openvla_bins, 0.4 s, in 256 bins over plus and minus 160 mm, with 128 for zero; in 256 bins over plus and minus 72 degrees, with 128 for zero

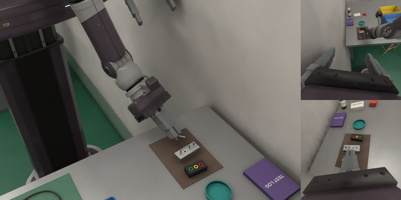R 58 81 818, 62 78 7, -63 56 -54, 2. L 16 -247 921, 44 89 -10, -90 43 -11, 94. Camera 1470, -3 -76 -65

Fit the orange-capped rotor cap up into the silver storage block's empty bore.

137 134 121 144 129 151 0 128 128 128 128 128 128 255
